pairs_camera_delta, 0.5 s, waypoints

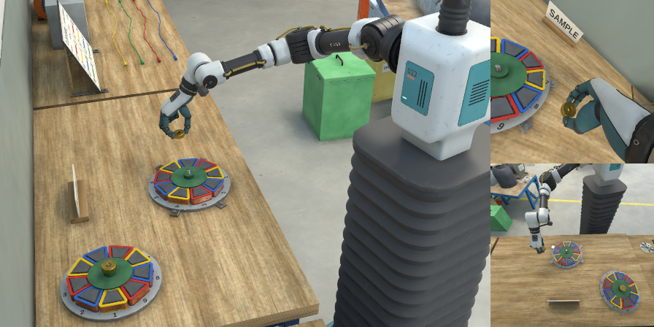R -211 -99 1910, 10 81 58, -96 24 -17, 28, tips 15 24 124, 24 67 126, 6 66 125, -10 41 57, -21 40 52. Base. Camera 1093, 0 -82 -57

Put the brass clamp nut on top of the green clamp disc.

position x=+30 y=+69 z=-108 rotation rx=-3.2 ry=-38.3 rz=-24.0 grip=-14 thumb thumb_x=+2 thumb_y=+17 thumb_z=-4 index index_x=-2 index_y=-9 index_z=-3 middle middle_x=+0 middle_y=-8 middle_z=-3 ring ring_x=-1 ring_y=+2 ring_z=-2 little little_x=+0 little_y=+0 little_z=+0 | base forward=+0 left=+0 turn_left=+0.0
